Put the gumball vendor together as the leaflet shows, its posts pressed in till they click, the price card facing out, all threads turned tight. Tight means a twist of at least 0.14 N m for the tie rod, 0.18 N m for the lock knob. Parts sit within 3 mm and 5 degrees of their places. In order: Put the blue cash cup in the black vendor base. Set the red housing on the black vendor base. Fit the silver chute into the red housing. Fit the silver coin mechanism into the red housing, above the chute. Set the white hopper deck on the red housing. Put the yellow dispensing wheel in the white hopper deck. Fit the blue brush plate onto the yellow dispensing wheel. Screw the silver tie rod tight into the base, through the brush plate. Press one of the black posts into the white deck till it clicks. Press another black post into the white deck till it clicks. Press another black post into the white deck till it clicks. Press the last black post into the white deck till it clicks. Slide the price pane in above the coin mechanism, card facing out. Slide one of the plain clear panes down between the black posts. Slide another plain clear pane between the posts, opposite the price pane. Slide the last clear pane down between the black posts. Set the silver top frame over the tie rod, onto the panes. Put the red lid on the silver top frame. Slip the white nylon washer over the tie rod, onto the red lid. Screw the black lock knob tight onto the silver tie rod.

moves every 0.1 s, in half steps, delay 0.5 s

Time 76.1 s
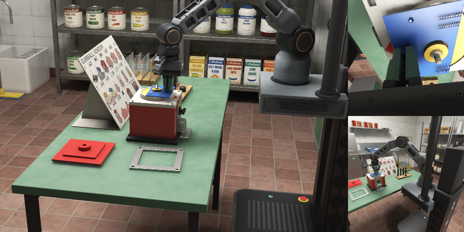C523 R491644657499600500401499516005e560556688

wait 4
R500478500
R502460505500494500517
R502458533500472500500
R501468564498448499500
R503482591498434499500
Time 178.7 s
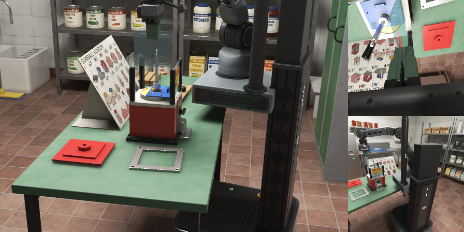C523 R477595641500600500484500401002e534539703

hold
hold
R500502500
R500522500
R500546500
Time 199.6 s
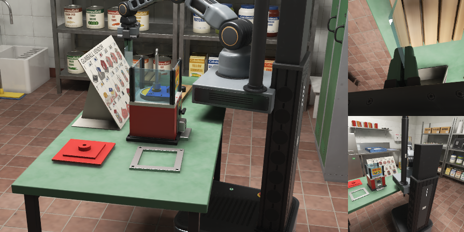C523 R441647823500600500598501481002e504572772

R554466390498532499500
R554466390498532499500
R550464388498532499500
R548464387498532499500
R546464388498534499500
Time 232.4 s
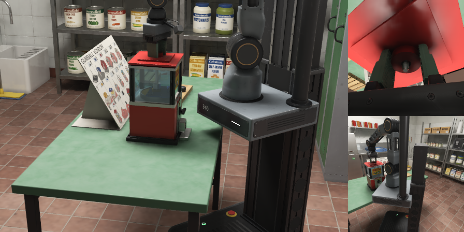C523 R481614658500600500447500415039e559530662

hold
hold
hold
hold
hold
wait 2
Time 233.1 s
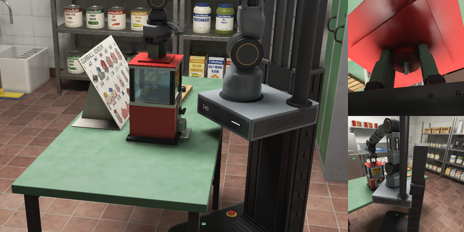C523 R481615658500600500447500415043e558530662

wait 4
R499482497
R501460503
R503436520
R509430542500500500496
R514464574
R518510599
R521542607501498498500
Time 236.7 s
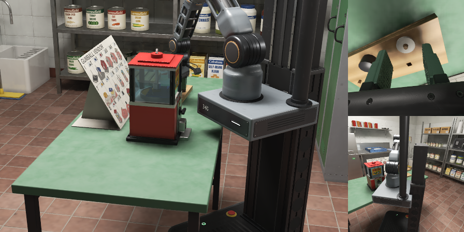C523 R502675747500600501451500413048e526554708

R500518500
hold
hold
R500500500500500500460
R500502500500500500460
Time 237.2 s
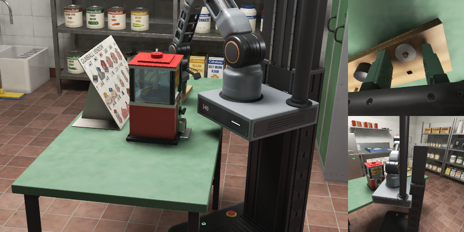C523 R502681747500600500451500413048e524558712

R500502500500500500460
hold
R500500500500500500460
R502500501500500500463
hold
hold
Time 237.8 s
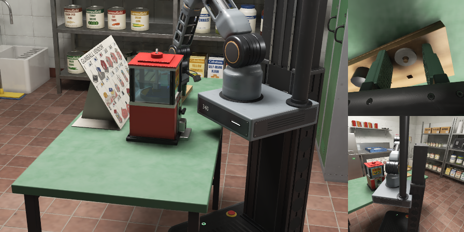C523 R502682747500600501451500413046e523559712

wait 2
R500480500
R500456500
R501426498
R499402497
R499386497
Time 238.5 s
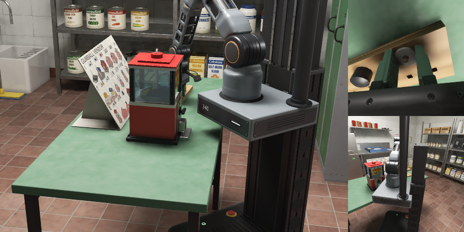C523 R502682747500600501451500413029e524559712

R499382493
R495382477
R490388456
R485402432498498499500
R481418414498496499500
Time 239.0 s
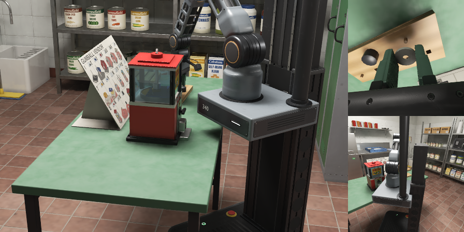C523 R502664747500600501451501413029e531546701

R480432400498496499500
R477442392498496499500
R477450389
R476454386498496499500
R476454386
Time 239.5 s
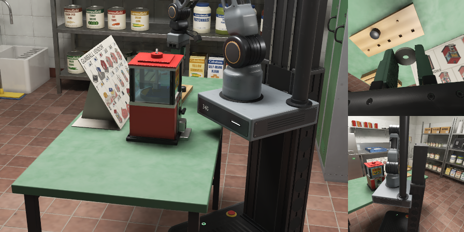C523 R500636738500600501451501413029e540535684

R476454386497496501500
R476456386497496501500
R476456386
R474454385498496499500
R474456385
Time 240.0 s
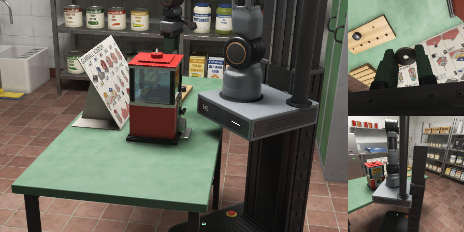C523 R492619706501600501454501411029e556530662

R476460391499496502500
R479470402499496502500
R486500438
R492526473
R495524493498500499500
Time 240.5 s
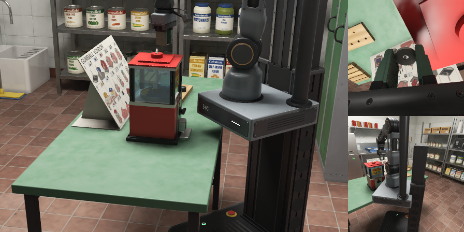C523 R485606675500600501457501410029e564531661

hold
hold
hold
R500502500
R500506500
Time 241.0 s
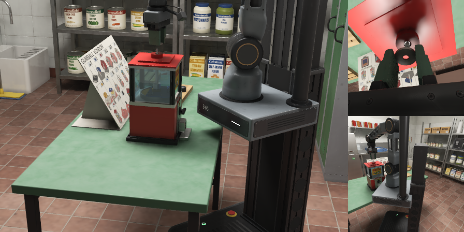C523 R481605658500600500459500409029e562530662

R500510500
R500512500
R500512500
R500512500
R501512498
R500500500
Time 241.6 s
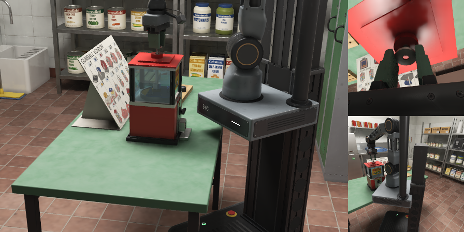C523 R481607658500600500459500409029e561530662

hold
hold
hold
hold
hold
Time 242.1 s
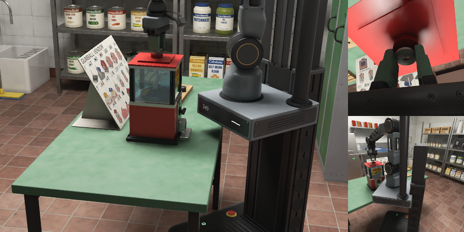C523 R481608658500600500459500409029e560530662

R501488498
R503480499
R502484501
hold
R498500499
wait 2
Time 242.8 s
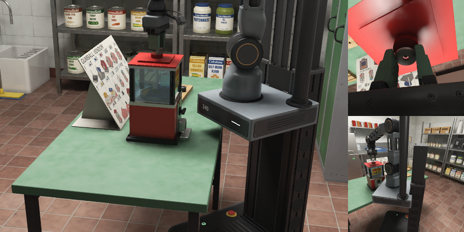C523 R481606658500600500459500409029e561530662

R500506500
R499510502
R499512502
R500512500
R500510500
R498510499
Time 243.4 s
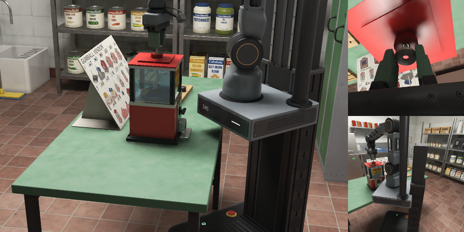C523 R481605658500600500459500409029e562530662

R500512500
R501514498
R501512498
R500512500
hold
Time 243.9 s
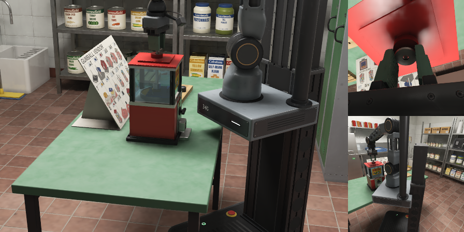C523 R481608658500600500459500409029e560530662

hold
hold
R501500498500500500513
hold
hold
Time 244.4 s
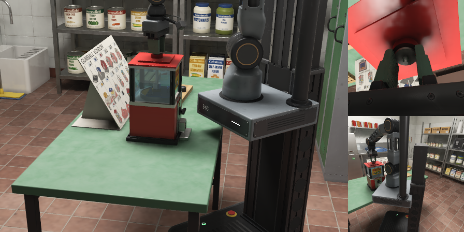C523 R481611658500600500459500409029e559530662

hold
hold
hold
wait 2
R499480502
R501460507500498500506
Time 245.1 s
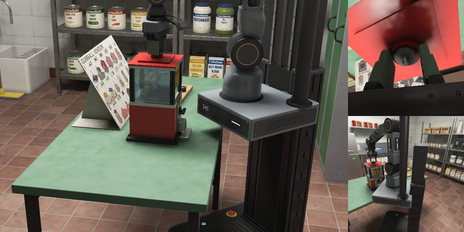C523 R481611658500600500459500409042e559530662

R508458539500490500500
R515472572500482500500
R520504596500476500500
R523538607500474500500
R523556611500474500500
R522558613500472500500
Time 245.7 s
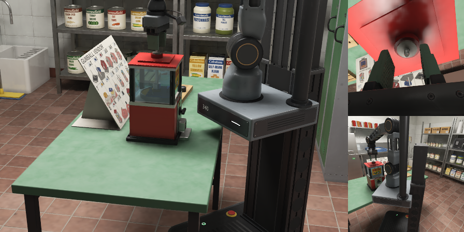C523 R481606659500600500461500408042e561530662

R522558613502472501500
R523558611503472499500
R523558611503472499500
R522558613502472501500
R525560612502472501500
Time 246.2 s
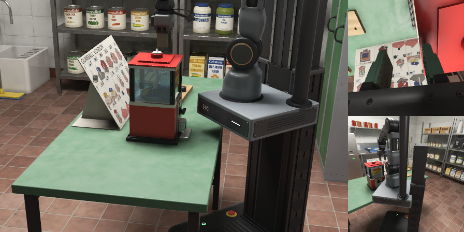C523 R488613690500600499485499401048e560530660

R525558612503472499500
R523558611503472499500
R523558611502472501500
R523560611502472501500
R523560611502472501500
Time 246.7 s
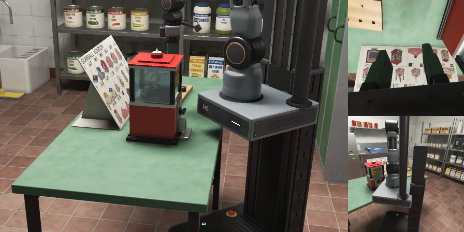C523 R495629720500600499512499401048e546532672

R522568606503474499500
R519580595503478499500
R513594571502482501500
R509598546502488501500
R505580523
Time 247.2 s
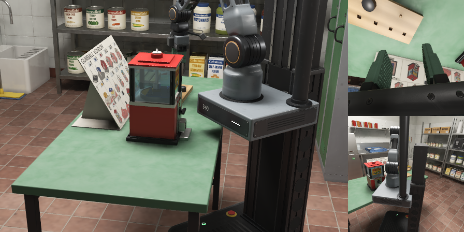C523 R502643747500600500535500406048e538538690

R501554510
R501528503502498501500
hold
hold
hold
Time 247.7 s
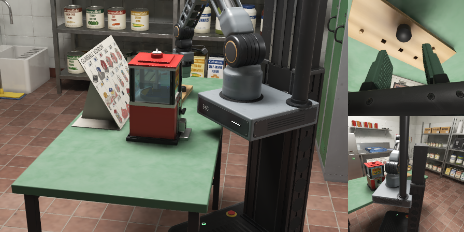C523 R506666766500600500550500413048e532554712

R501522498500502500500
R501542498500504500500
R501550498
R500542500500502500460
R500526500500500500460
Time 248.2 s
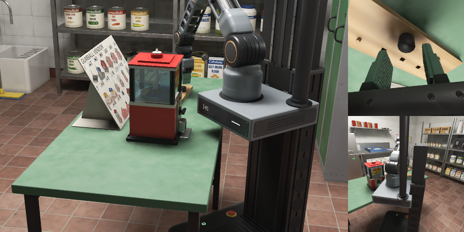C523 R507671767499600501551501414048e530558716

R500510500500500500460
R500502500500500500460
R500500500500500500467
hold
hold
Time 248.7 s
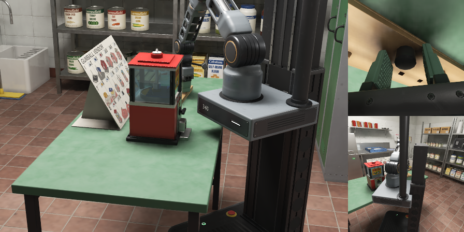C523 R507681767499600500549501413047e529564720

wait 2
R500480500
R500456500
R501426498
R500406496500498500500
R495394479500486500500
R491392458500474500500
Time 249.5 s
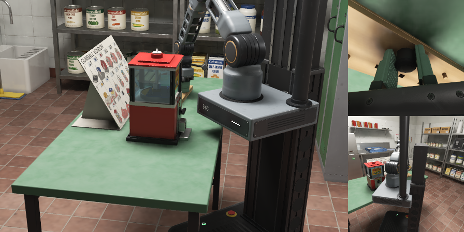C523 R507682767499600500549501413029e529564719

R487402436498460499500
R482416417498448499500
R478432403498438499500
R477442396498434499500
R477446393500432500500
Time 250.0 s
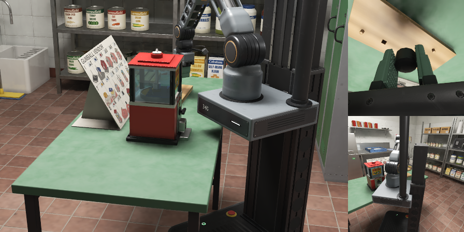C523 R506658764499600501555502417029e534548706

R477448392500430500500
R477450389498428499500
R477450389498430499500
R476450391498430499500
R477450392497430501500
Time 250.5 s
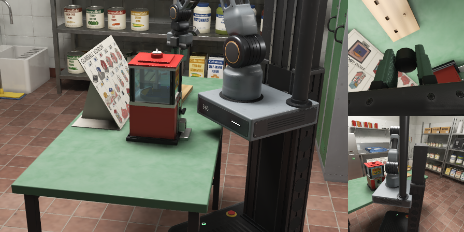C523 R500638739500600501590501456029e540535682

R477450392497430501500
R477450389498430499500
R477450389498430499500
R476450391498430499500
R476450391498430499500
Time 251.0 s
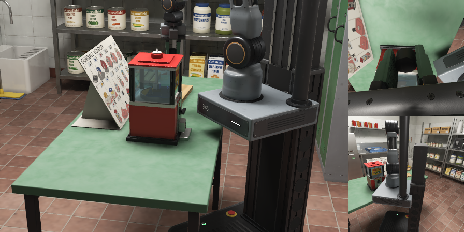C523 R493623710500600501598500521029e553530664

R476452391498430499500
R476456395497432501500
R478468408497440501500
R487498440498462499500
R494524474498484499500
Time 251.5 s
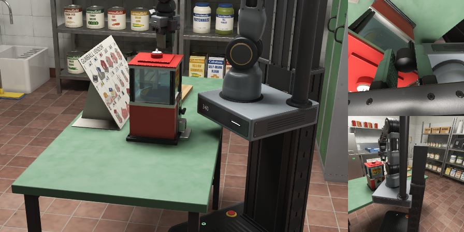C523 R487610680500600501564499577029e564530660

R497522494
hold
hold
hold
R500502500
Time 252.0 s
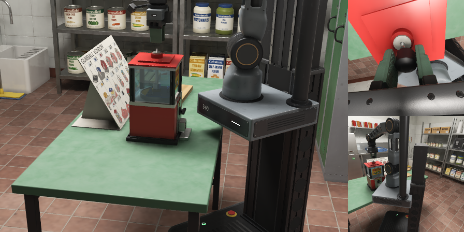C523 R482602658500600501521499598029e563530662

R499508502
R499510502
R499510502
R499512502
R500512500
R500500500
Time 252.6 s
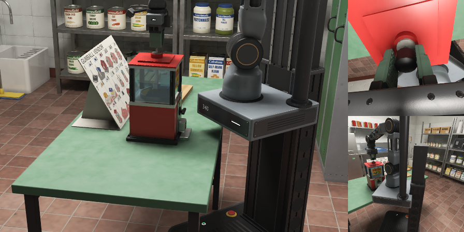C523 R481606658500600500520500598029e562530662

hold
hold
hold
hold
hold
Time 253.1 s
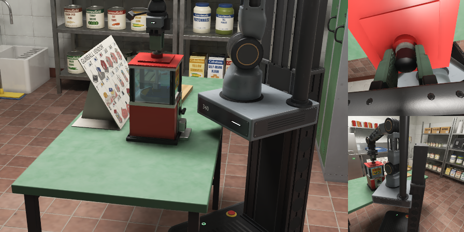C523 R481608658500600500520500598029e561530662

R499490502
R500480500
R500484500
hold
hold
hold
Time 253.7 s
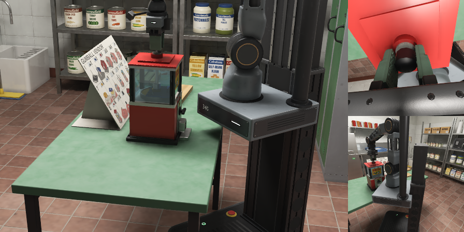C523 R481607658500600500520500598029e561530662

hold
R500506500
R501510498
R501510498
R503510499
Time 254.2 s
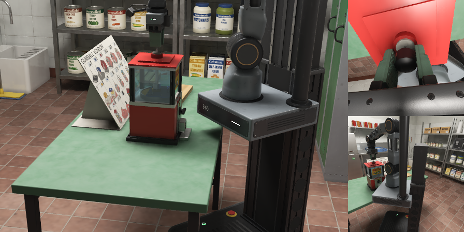C523 R481605658500600500520500598029e562530662

R502512501
R500512500
R500510500
R500510500
R500508500
R500510500
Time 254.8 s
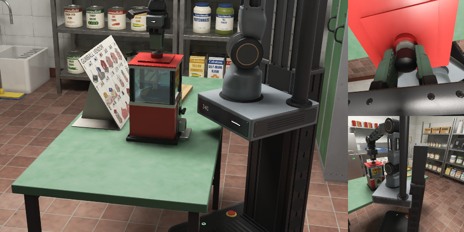C523 R481607658500600500520500598029e561530662

R500500500
hold
hold
hold
hold
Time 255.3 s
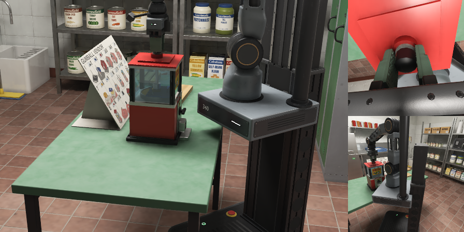C523 R481609658500600500520500598029e560530662

hold
R500500500500550500500
R500500500500598500500
R500500500502614501500
R500500500502616501500
R499500502500616500500
R499500502500616500500
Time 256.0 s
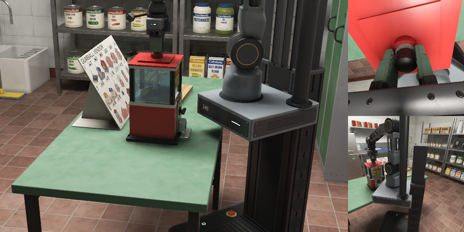C523 R481609658500600500524500597029e561530662

R502500501501618498500
R502500501501618498500
R502500501501616498500
R502500501501616498500
R502500501501616498500
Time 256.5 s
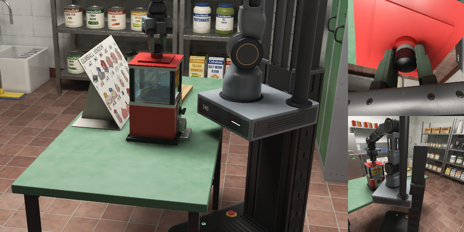C523 R481609658499600500597501523029e561530662

R502500501501616498500
R504500502500618500500
R504500500500618500500
R503500499501616498500
R503500499498616499500
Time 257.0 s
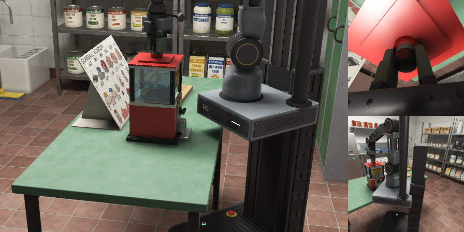C523 R481609658499600500564501423029e561530662

R503500499500616500500
R503500499500618500500
R503500499498618499500
R503500499500616500500
R501500498500616500500
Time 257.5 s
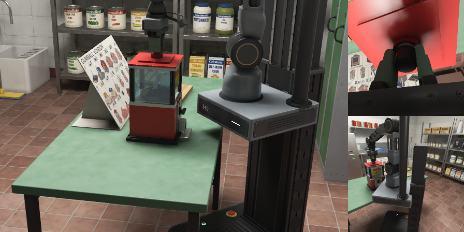C523 R481609658499600501460500409029e560530662

R501500498500616500500
R501500498500616500500
R501500498500616500500
R501500498500618500500
R501500498500610500510
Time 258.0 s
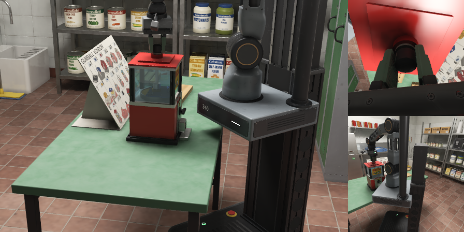C523 R481609658500600500400500507029e560530662

R501500498500570500509
R500500500500520500500
R500500500500458500500
R498500499500408500500
R498500499500386500500
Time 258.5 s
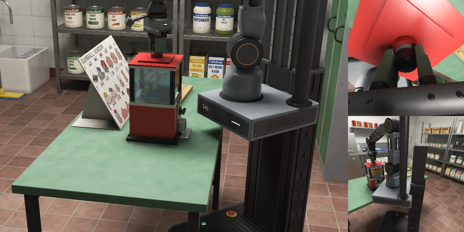C523 R481609658500600500460500592029e560530662

R500500500500384500500
R500500500500384500500
R500500500500384500500
R500500500500384500500
R500500500500384500500
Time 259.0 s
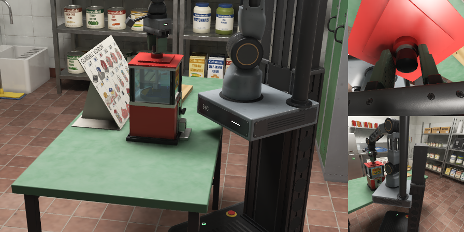C523 R481609658500600500423500564038e560530662

R500500500500382500500
R500500500498384499500
R500500500498384499500
R499500502500384500500
R500500500500384500500
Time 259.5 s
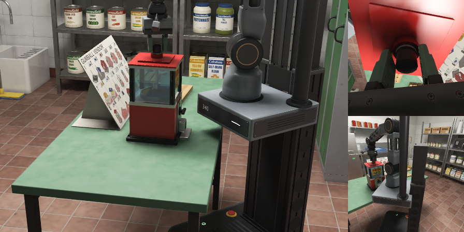C523 R481609658499600501408500460038e561530662

R500500500500384500500
R500500500500384500500
R500500500500384500500
R500500500500384500500
R500500500500384500500
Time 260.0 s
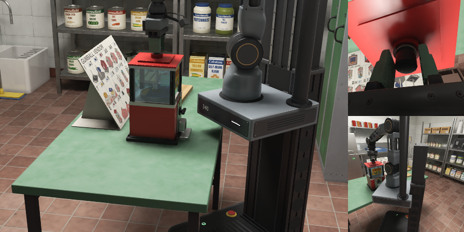C523 R481609658500600500495500400038e561530662

R500500500500384500500
R500500500500384500500
R500500500500382500500
R500500500500382500500
R500500500500384500500
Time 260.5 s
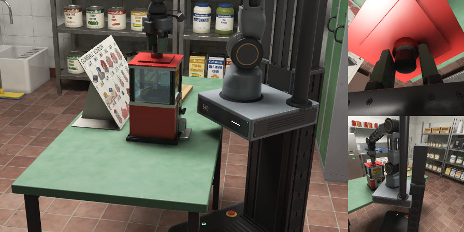C523 R481609658500600500581500441038e560530662

R500500500500384500500
R500500500500384500500
R500500500500392500462
R500500500500432500500
R500500500500474500500
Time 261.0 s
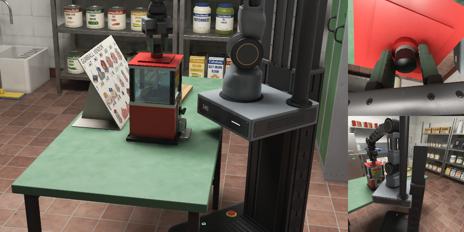C523 R481609658500600500588500547038e560530662

R500498500500494500500
hold
hold
R500500500
hold
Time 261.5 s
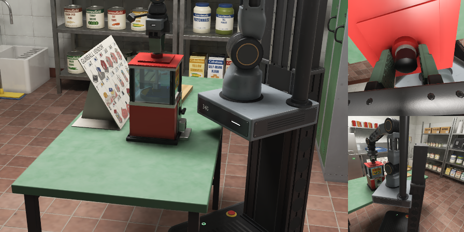C523 R481609658500600501523499597038e560530662

hold
R500500500500548500500
R500500500500598500500
R500500500500616500500
R500500500500616500500
R499500502500616500500
R499500502500616500500
